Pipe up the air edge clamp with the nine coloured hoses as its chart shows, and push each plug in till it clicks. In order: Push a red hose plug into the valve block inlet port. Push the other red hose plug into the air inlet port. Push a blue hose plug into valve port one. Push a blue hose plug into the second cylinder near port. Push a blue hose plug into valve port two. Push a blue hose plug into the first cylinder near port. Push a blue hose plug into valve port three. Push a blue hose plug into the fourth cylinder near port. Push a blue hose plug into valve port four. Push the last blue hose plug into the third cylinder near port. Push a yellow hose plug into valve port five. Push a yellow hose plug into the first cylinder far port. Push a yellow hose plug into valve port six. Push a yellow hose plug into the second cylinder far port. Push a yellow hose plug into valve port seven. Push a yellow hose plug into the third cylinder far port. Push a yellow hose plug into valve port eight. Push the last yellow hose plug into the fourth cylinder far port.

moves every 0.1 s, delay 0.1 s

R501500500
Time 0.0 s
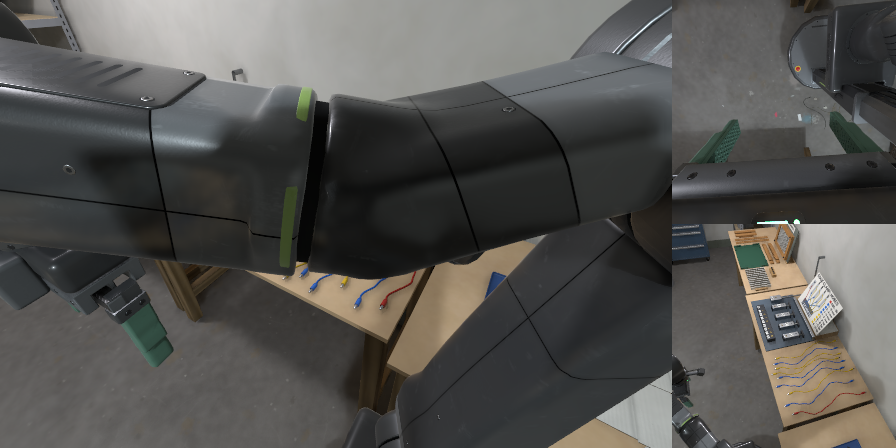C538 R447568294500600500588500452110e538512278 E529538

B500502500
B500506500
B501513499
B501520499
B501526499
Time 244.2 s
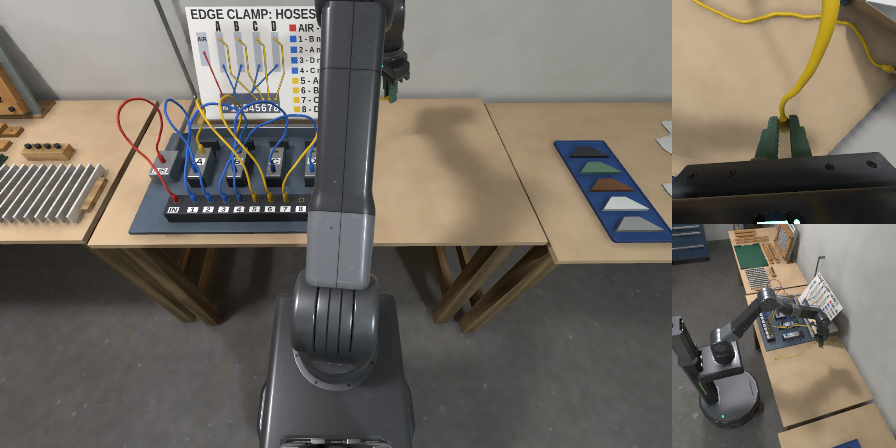C555 R537625448509599506450499587012e507534361 E500555

R478452484490500515500
R470458485490500516500
R463465485490500517500
R455472486490500517500
R449479488490500516500
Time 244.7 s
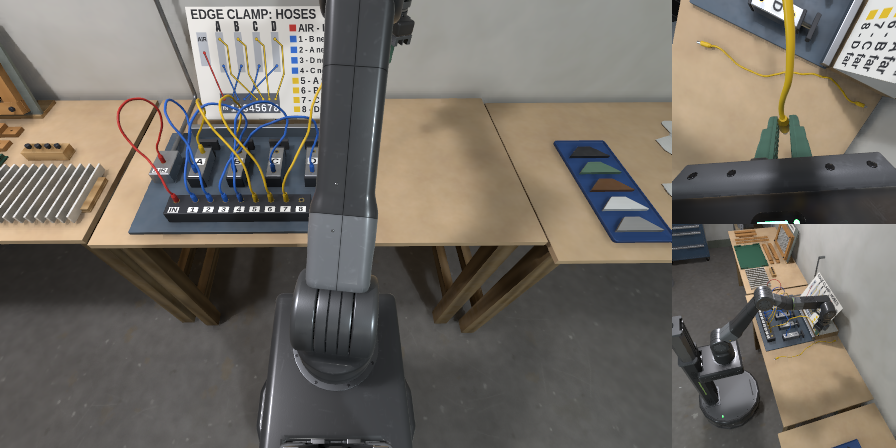C555 R520604440481597489450500587012e506532358 E500555

R445486490491500516500
R443492491491500515500
R443497492492500514500
R443501492492499514500
R444506492492500514500
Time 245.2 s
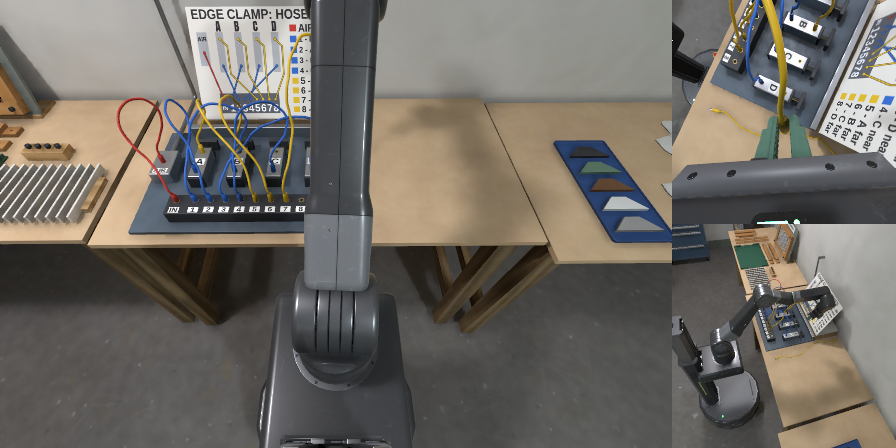C555 R490600436456586474449500586012e500533360 E500555

R445510492492500514500
R447517492492500514500
R452525492492500513500
R460534492493500512500
R469541492494501511500
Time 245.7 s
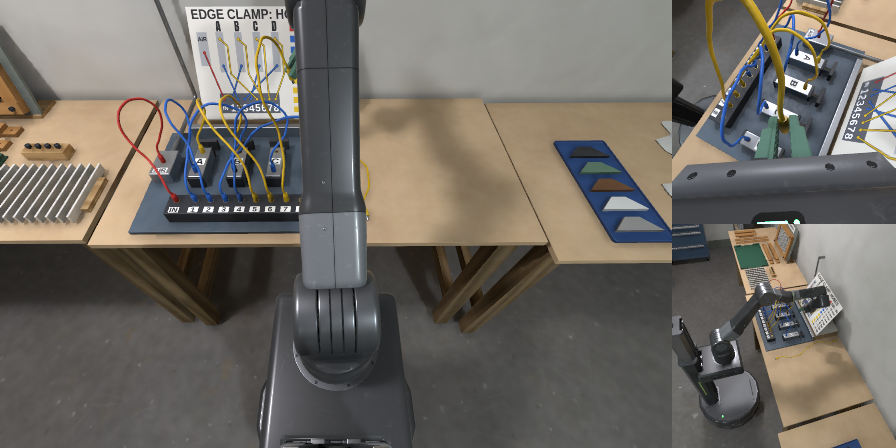C555 R464611432438569463448499586012e494538365 E500555

R477547493494501509500
R484550493495500507500
R487551493496500506500
R490549492498500505500
R493545492499500503500
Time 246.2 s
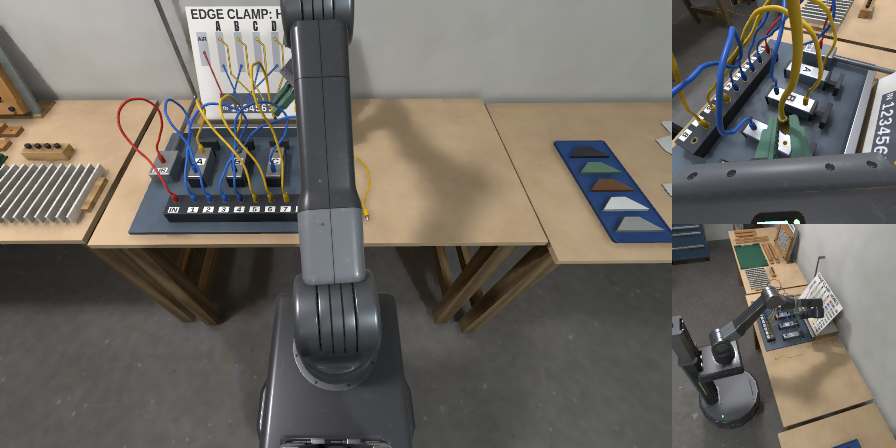C555 R456635429430558458449500586012e492550375 E500555

R497539493
R499531494
R500522496500500500500
R500511497
hold
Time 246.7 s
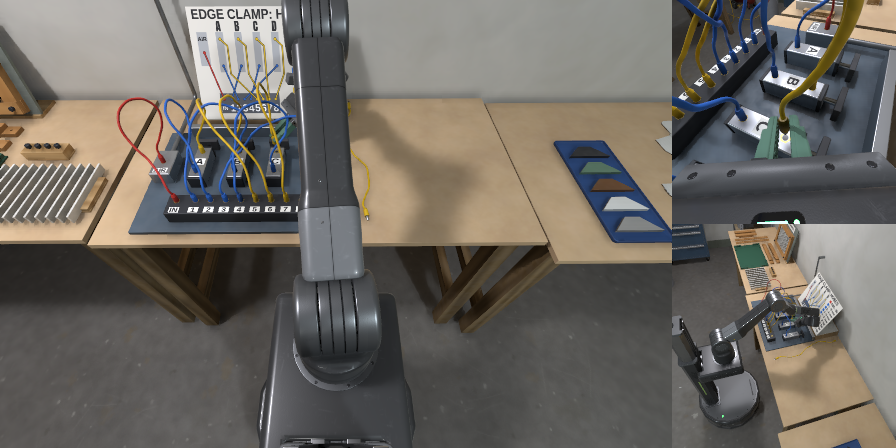C555 R454652426429556457449500586012e491557380 E500555

hold
hold
R501503499
R501508500
R501510500
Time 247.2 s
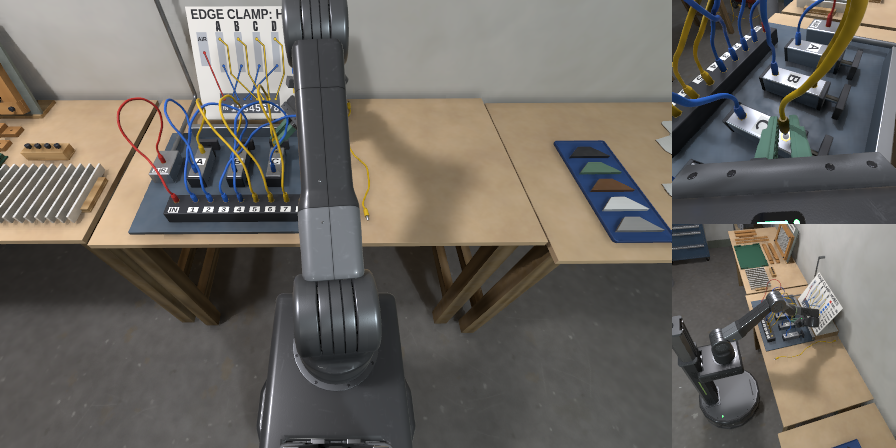C555 R454653426429556457448500586012e491558381 E500555

R500509499
R500505499
hold
hold
hold
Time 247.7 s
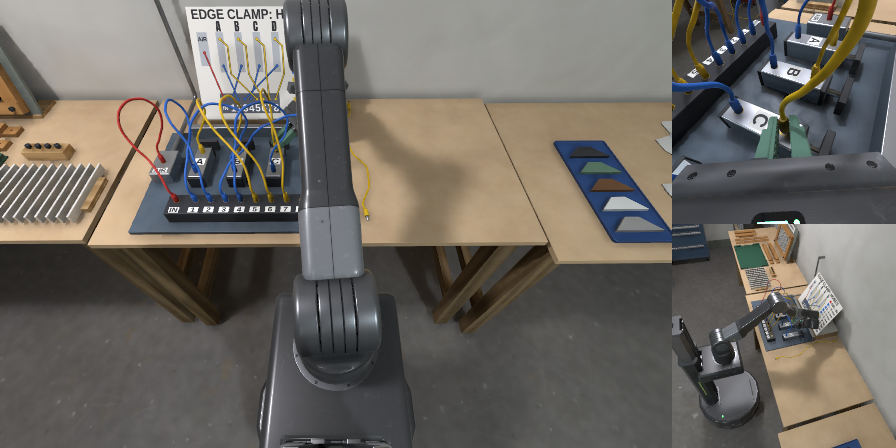C555 R454656426429556457448500586012e491560382 E500555

R500504499
R500507499
R500508499
R500509499
R500510499
R500508499
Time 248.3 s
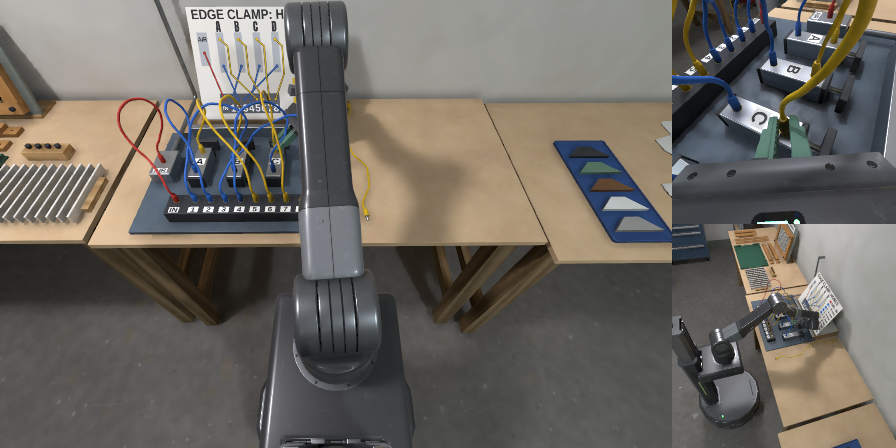C555 R454659427428555457448499586012e491562383 E500555

R500508499
hold
hold
R500503499
R500499499
R500498499
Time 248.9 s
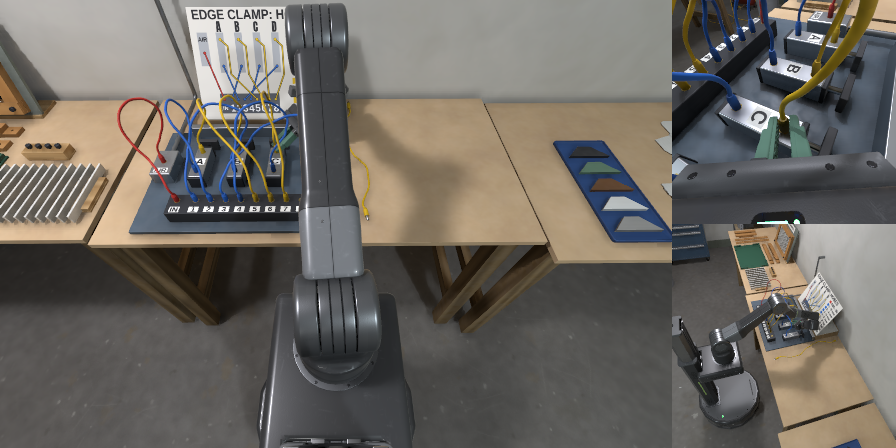C555 R454658427428555457448500586012e491562383 E500555

hold
hold
R501499499500500500514
hold
hold
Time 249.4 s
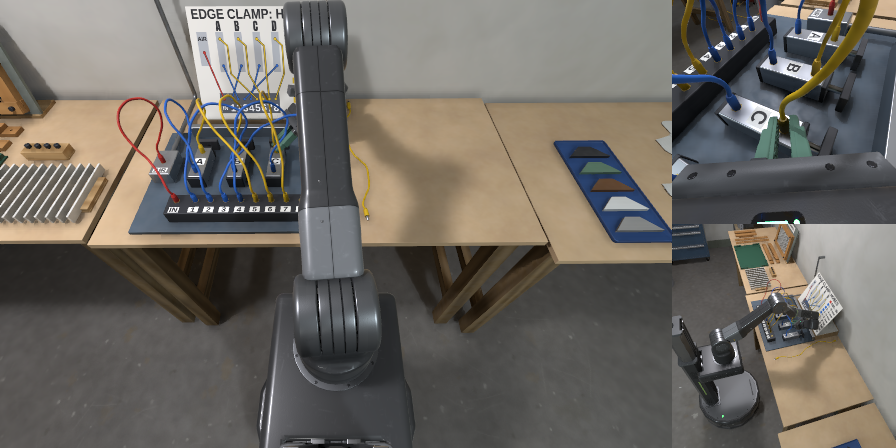C555 R454659426429556457448500586020e491561382 E500555

hold
hold
hold
R509492505
R519484511500501500500
R528473516499503498500
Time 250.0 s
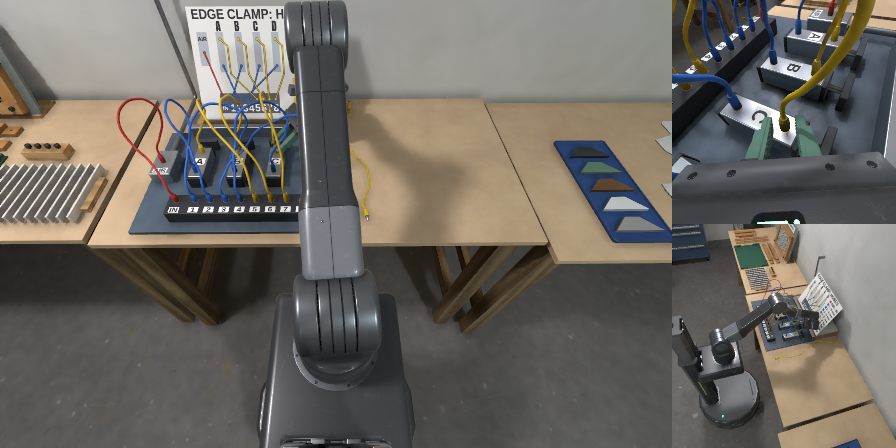C555 R458655429429556458449500586026e494561382 E500555

R531466517497504494500
R526460515496507490500
R518457512494509488500
R512457510493510486500
R508460508493511486500
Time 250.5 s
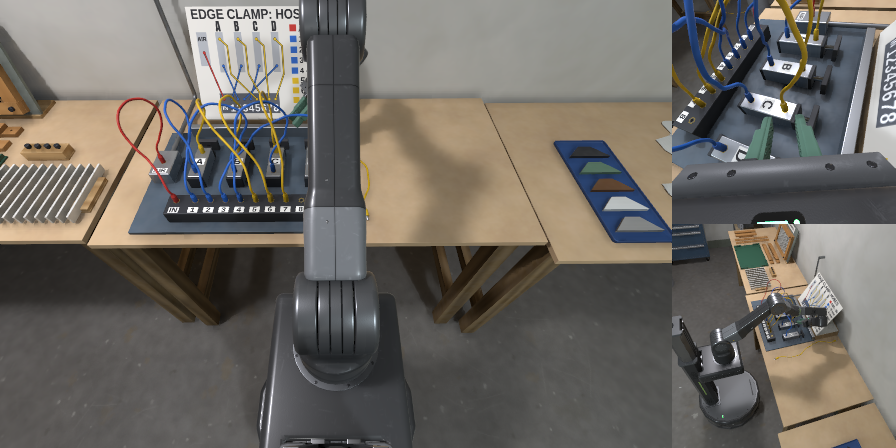C555 R470637436433564461460514591026e498552377 E500555

R505462506493511486500
R506463504493511486500
R508468502494510485500
R511473499494510486500
R513479495493511486500
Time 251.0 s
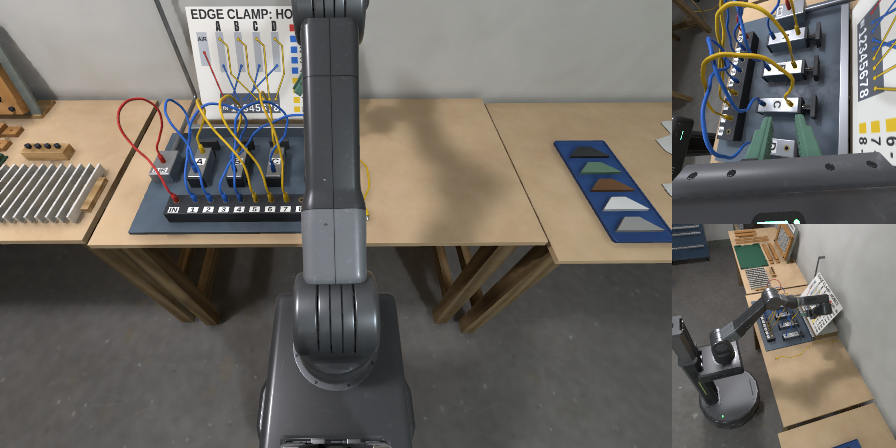C555 R474617439446577466489534593026e496543370 E500555

R516484493493511486500
R518487490493510486500
R521490488493510486500
R523493486493511485500
R524496485493511485500
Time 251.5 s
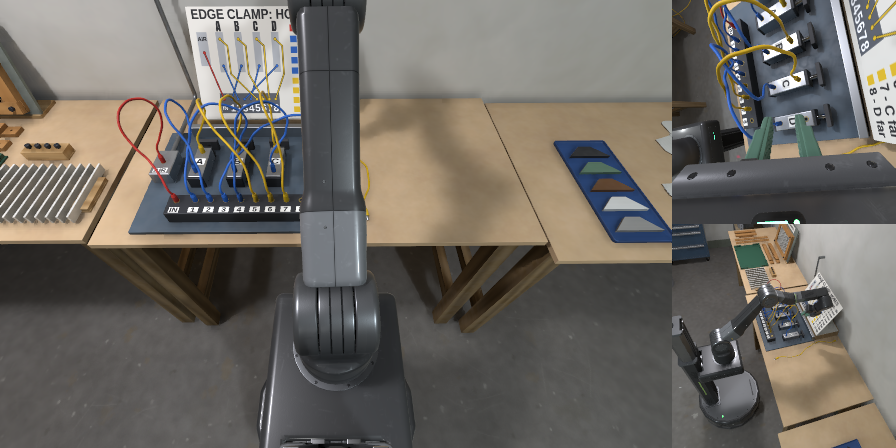C555 R485610434460585465518545587026e497537365 E500555

R525499483493510486500
R527501482493510486500
R527503480493510485500
R526504479493510485500
R525507478493511486500
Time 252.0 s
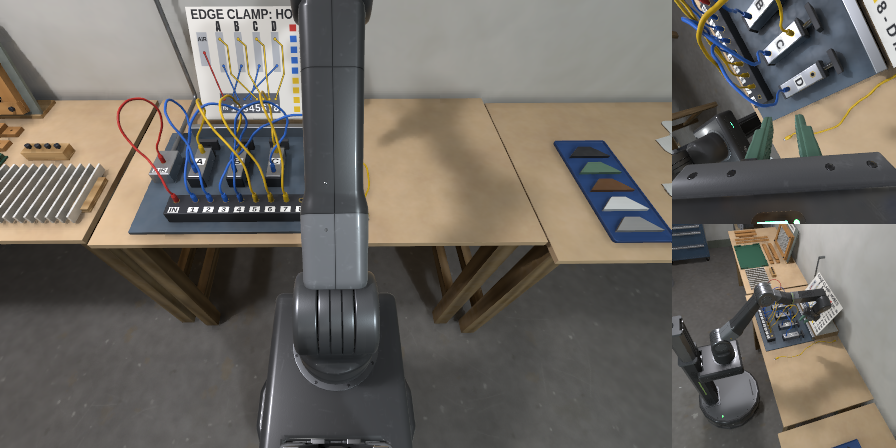C555 R499612425476588460547547575026e498533360 E500555

R525509478493511486500
R523511477493510485500
R521513476493510485500
R519515474493510486500
R518518473493511486500
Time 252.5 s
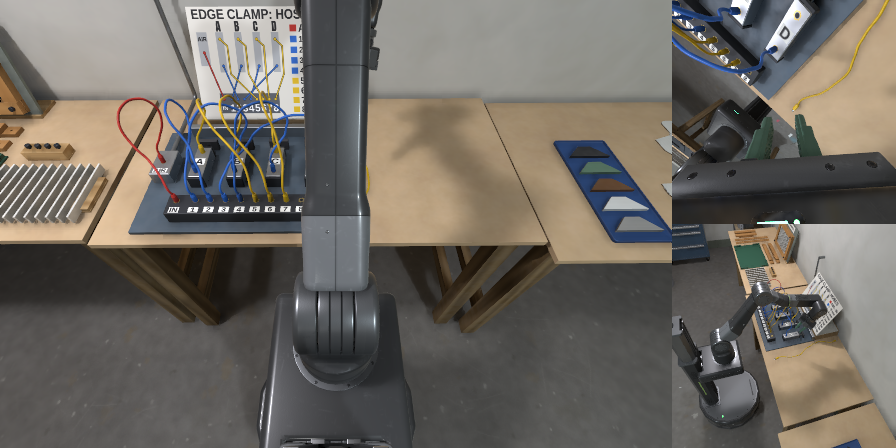C555 R511618413491587452572540557026e500530357 E500555

R515521472493511485500
R513524471494510485500
R510528470493510485500
R509531468493510486500
R507534468493511486500
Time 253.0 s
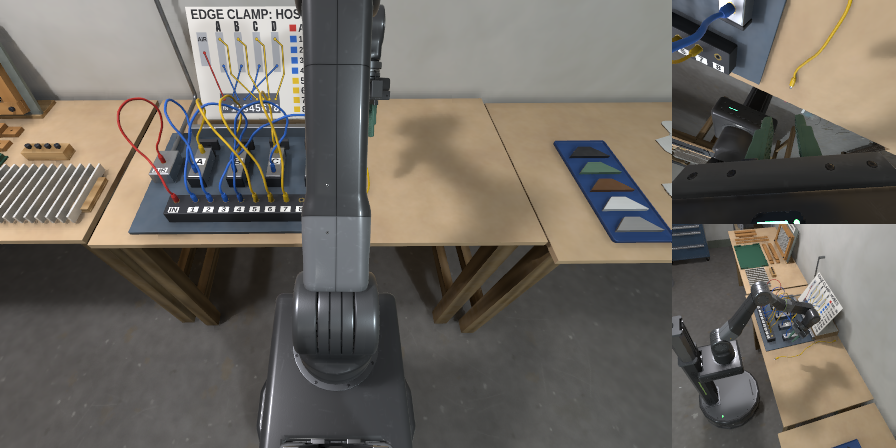C555 R518633397503581441590523537026e500531358 E500555

R506536467494511486500
R505539467494510486500
R504540468494510486500
R503540475495508489500
R503537483496505493500
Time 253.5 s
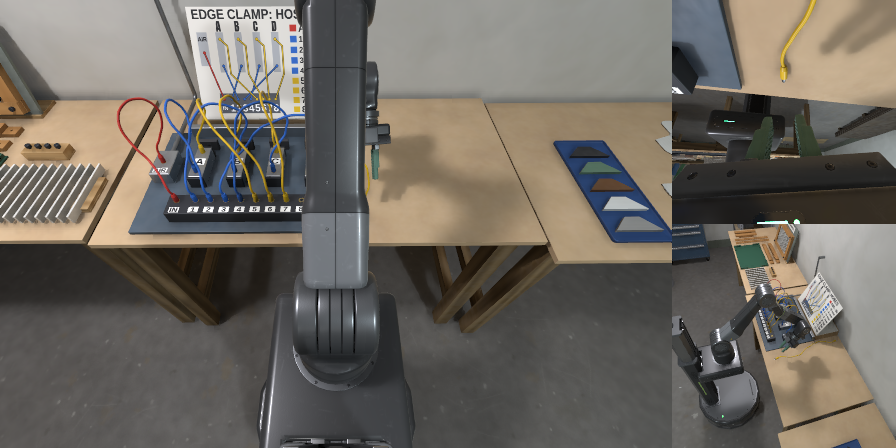C555 R520654381510572432598503518026e499539366 E500555

R502530491
R500522497500501499500
R500512499
hold
hold
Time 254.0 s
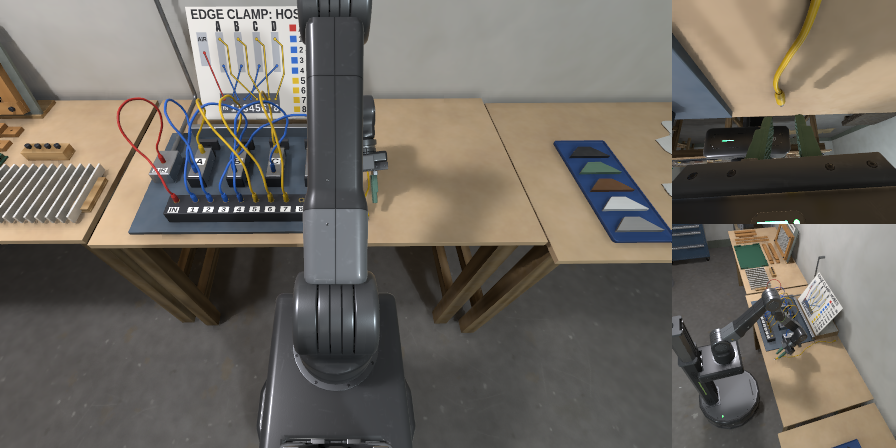C555 R521664379511571430599500515026e499545372 E500555

hold
R498509497
R497518495
R498519496
R499515498
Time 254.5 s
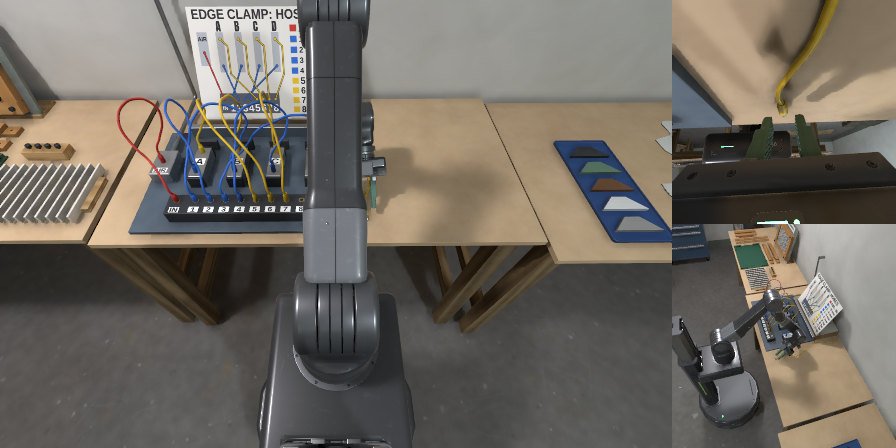C555 R520670378511571430599500515026e498549374 E500555

R500509499
R500504499
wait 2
R500499499500500500474
hold
R500500499
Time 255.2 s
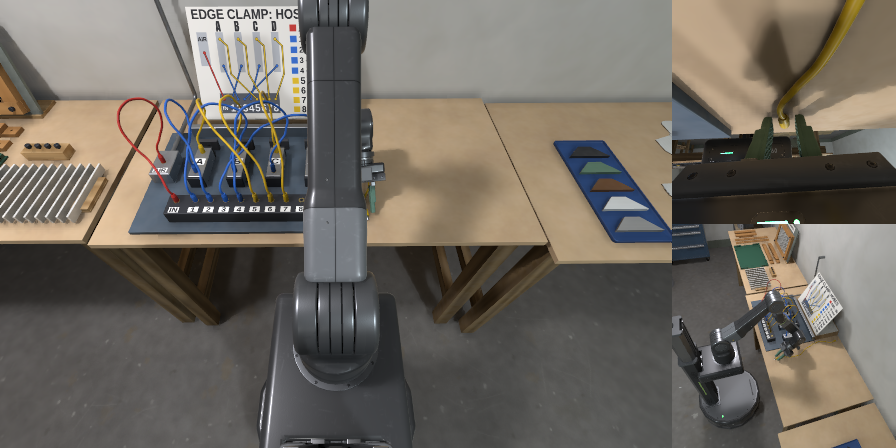C555 R520672378511571430599500515026e498550376 E500555

hold
hold
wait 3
R500486499
R501472500501500500500
R509461501506499501500
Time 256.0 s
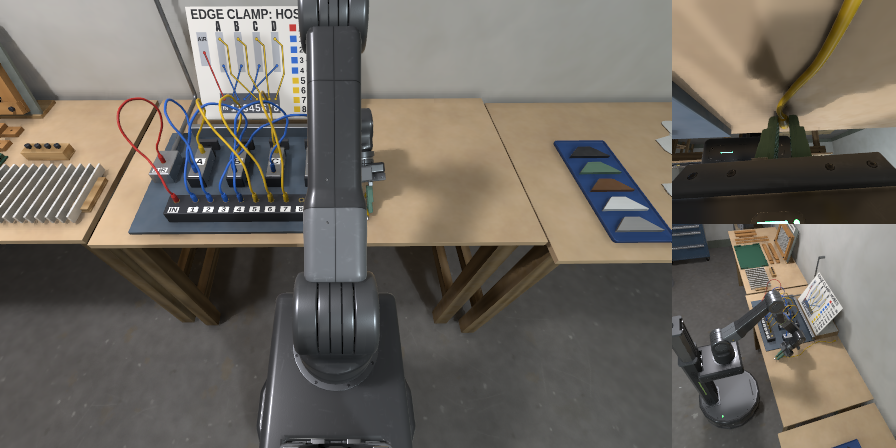C555 R520669378511571430599500515012e498546372 E500555

R519456502510498503500
R526454504512497504500
R530455505512497504500
R531456505512497504500
R532457505512496504500
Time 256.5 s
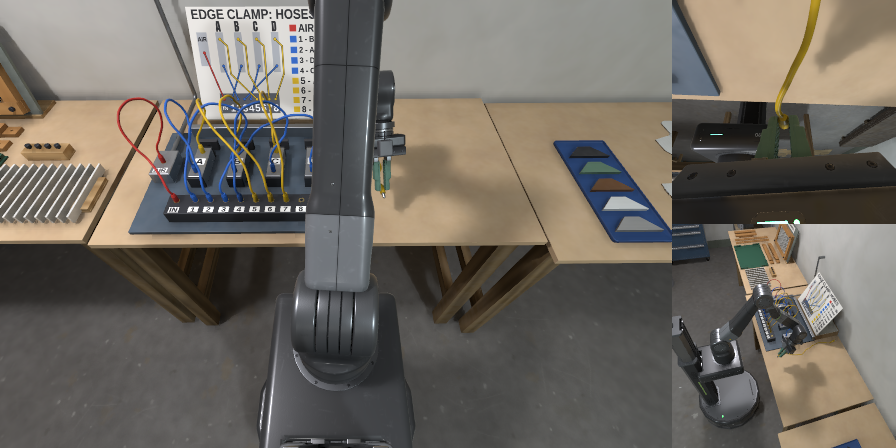C555 R534643381508585448598504520012e506526352 E500555

R532457505511496504500
R533457505510496504500
R533457505509496504500
R533457506509496503500
R534458506508496503500
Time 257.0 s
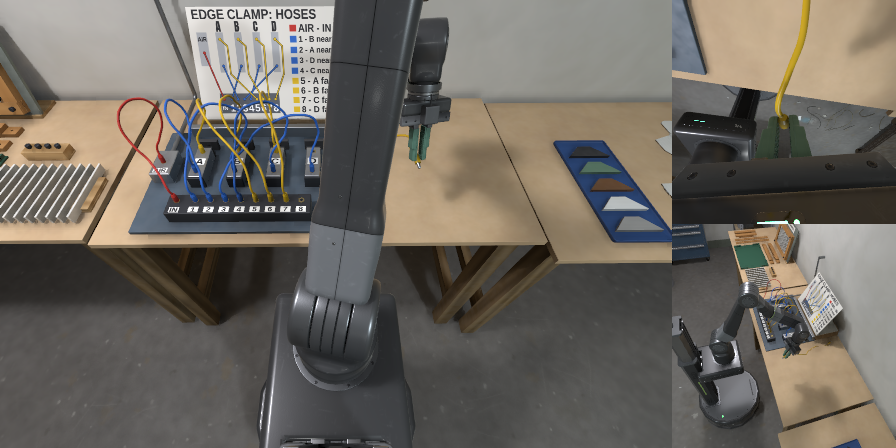C555 R550622384504593463596507528012e513517335 E500555

R534458505508496503500
R534458505507496502500
R534457505507496502500
R534458506506496502500
R535458506506496502500
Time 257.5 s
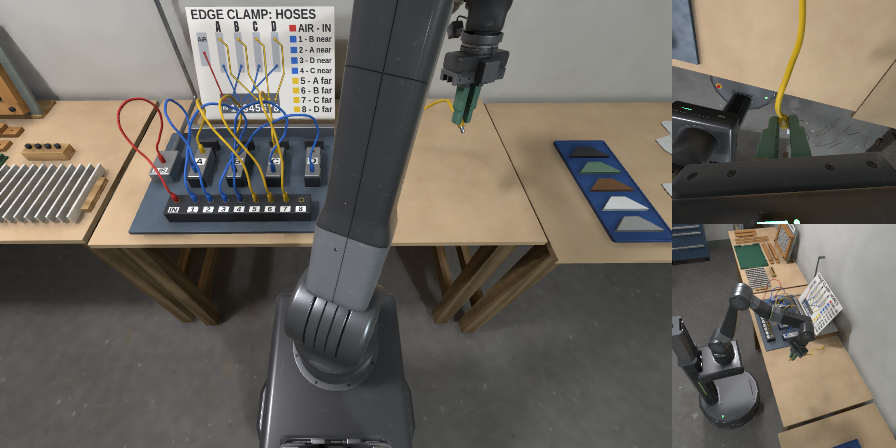C555 R570597388501598478593507537012e518515328 E500555

R534458506505496502500
R534458506506495503500
R533457506506494503500
R532456506506494503500
R527456507506492503500
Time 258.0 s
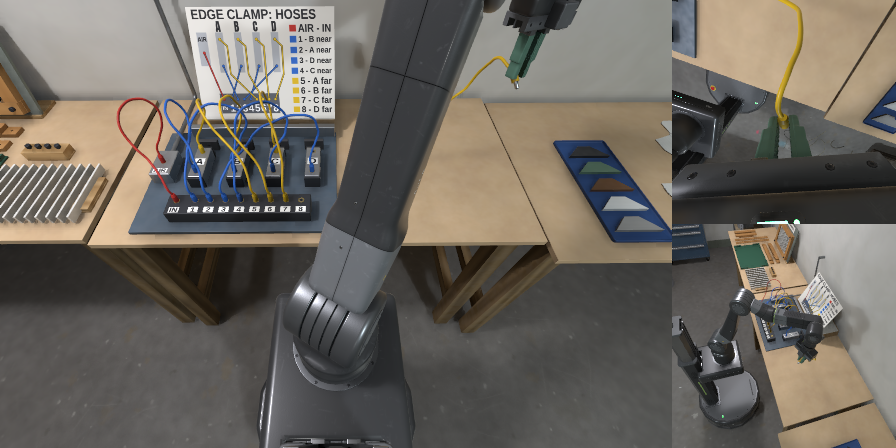C555 R587577391498599487589508545012e527518331 E500555

R520459507507490504500
R498474506509488506500
R476493503509487508500
R459511499509489508500
R452523497508491507500
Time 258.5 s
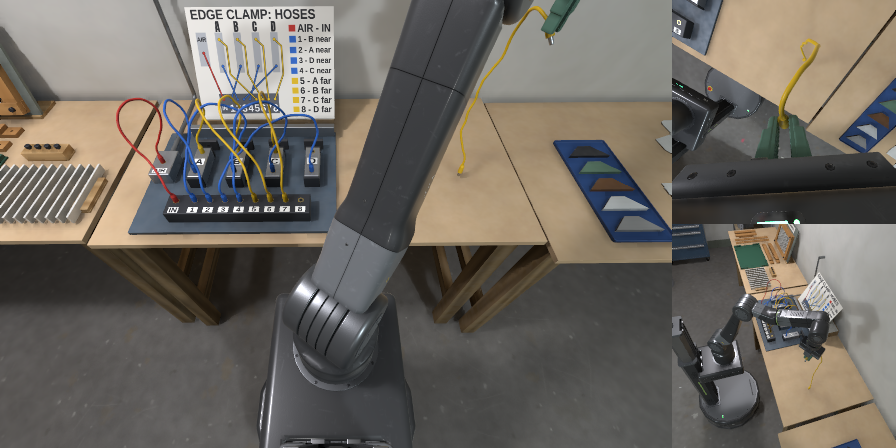C555 R587564394488599500577509563012e527517328 E500555

R451529496507493507500
R452530496506494506500
R453531495506495506500
R453531494506496506500
R454532494506496506500
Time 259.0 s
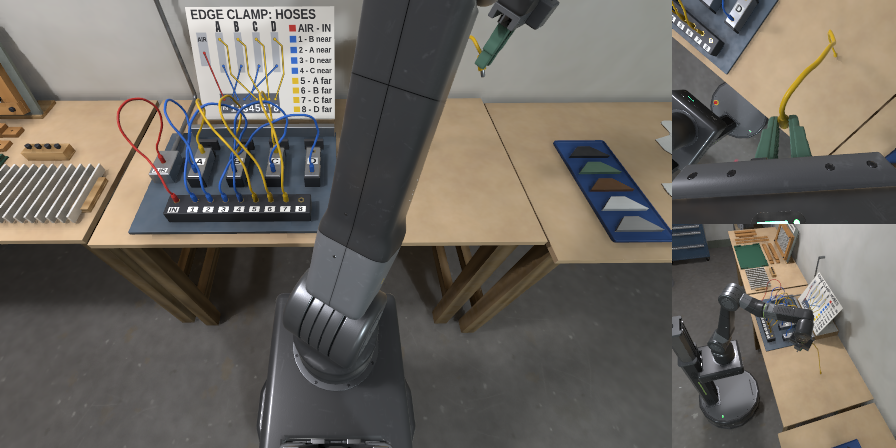C555 R562581392476597510568509573012e515510315 E500555

R454532494506496506500
R454532494506496506500
R454532494506496507500
R455532494507496507500
R455532494507496507500
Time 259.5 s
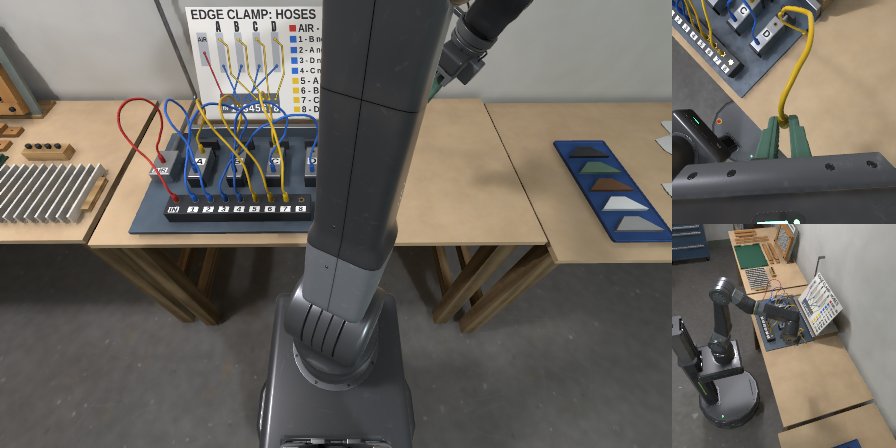C555 R535600389463591519560508579012e509507308 E500555

R454532494507496507500
R455532494508496507500
R455531494508496508500
R455531493508497508500
R455532493508497508500
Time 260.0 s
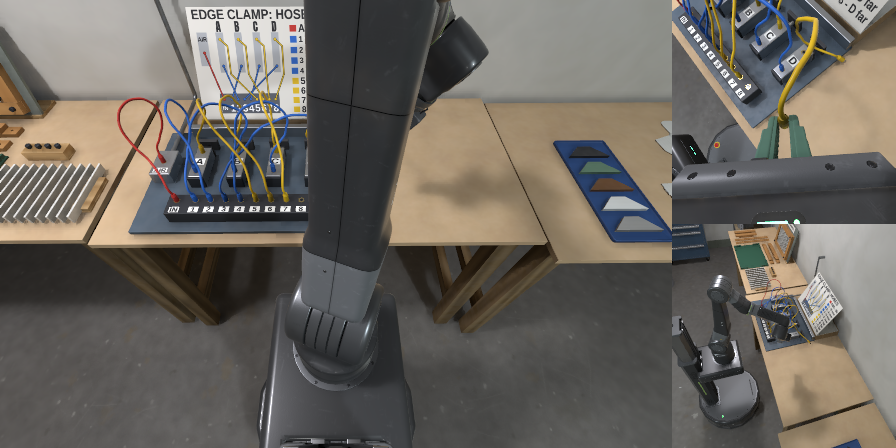C555 R513616387451583527554505584012e506507309 E500555

R455531492508497508500
R455531492507497507500
R455530491506497506500
R456531490505498505500
R459532490503499504500
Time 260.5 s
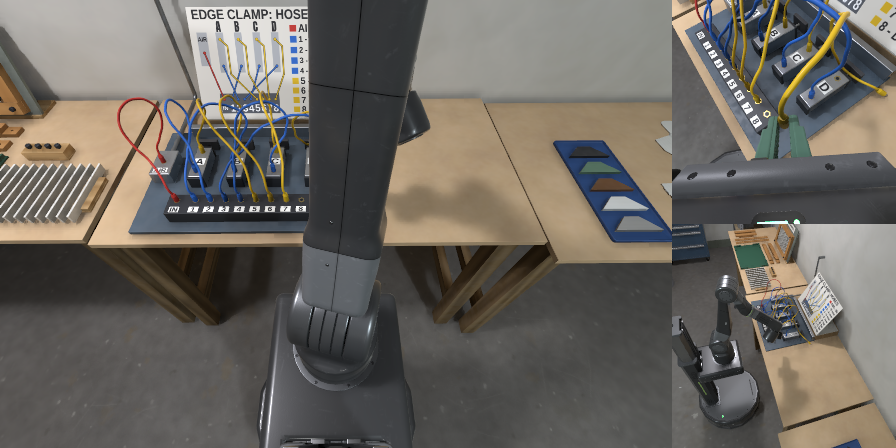C555 R489633382440572534550500587012e506510319 E500555

R469534493502499502500
R480535498501499501500
R489531501
R494523502
R498512501
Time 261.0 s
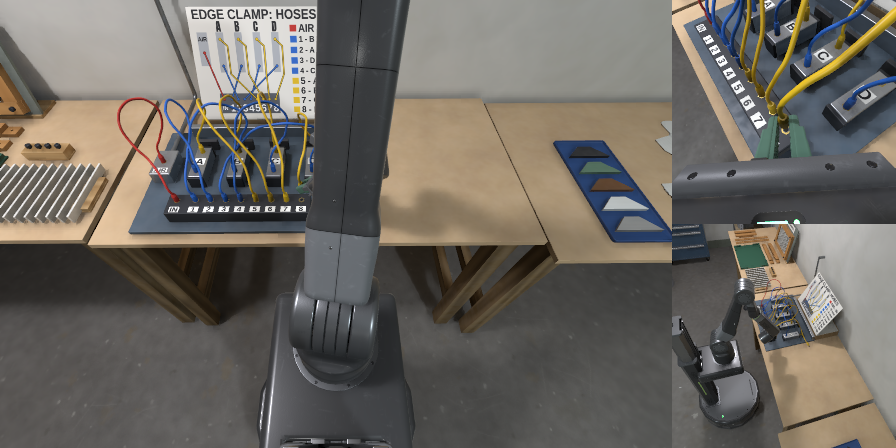C555 R477652380437569535549500587012e507518339 E500555

hold
hold
hold
hold
hold
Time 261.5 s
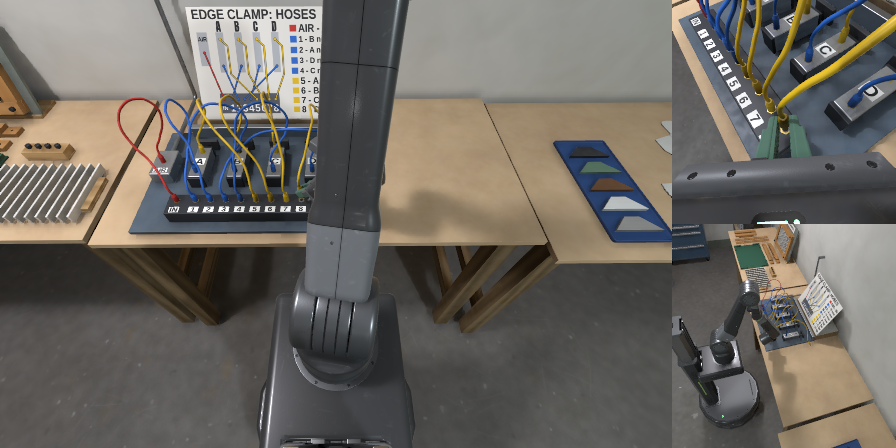C555 R477653380437569535549500587012e508519341 E500555

R499503500
R499508500
R500511500
R500510499
R500505499
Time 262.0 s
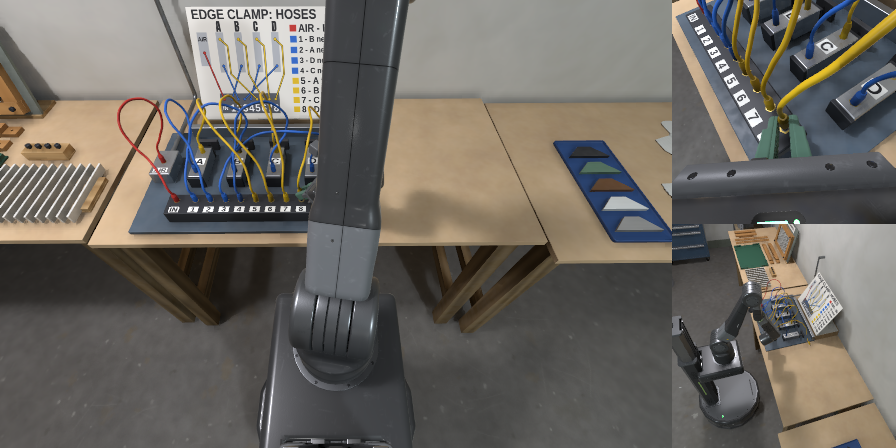C555 R477656380437569535549500587012e509522346 E500555

R500502499
hold
hold
hold
R500504499
